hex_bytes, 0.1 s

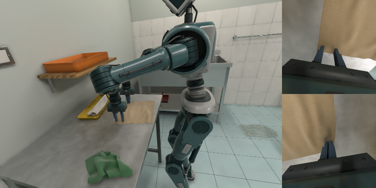R -152 496 935, -2 100 -1, -99 -2 14, 2. L -187 488 690, 1 100 0, 99 -1 -15, 32. Base. Camera 1330, -4 42 91, 99 10 0

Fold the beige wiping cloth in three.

800800800800800800FD78057E180F800800800B58800800800
